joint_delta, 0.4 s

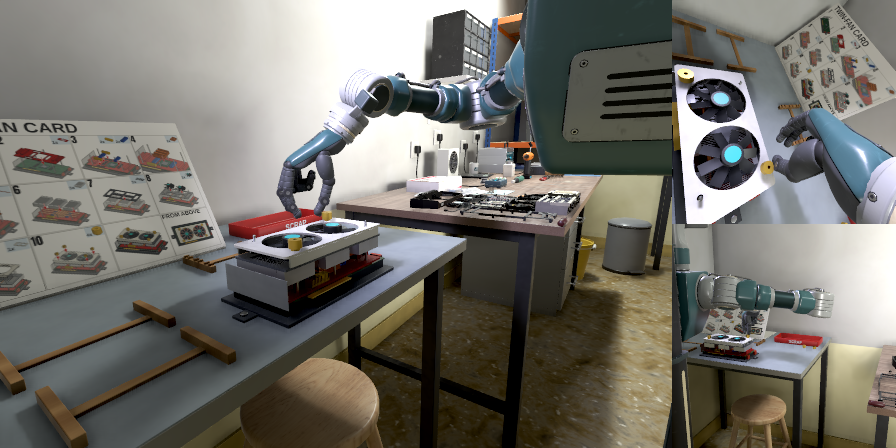R joints 70 66 -76 133 61 -61 36, 440 -113 102, 0 1 -100, 82 57 1, 21, tips 16 32 123, 24 67 126, 6 68 125, -10 40 66, -21 39 59. Torso joints 594. Base. Camera 100 415 213, 47 -86 -22, -88 -47 -3

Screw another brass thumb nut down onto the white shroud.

R491516501540483492524508t498491502i500500500m500499500r500500500l500500500 B500500500
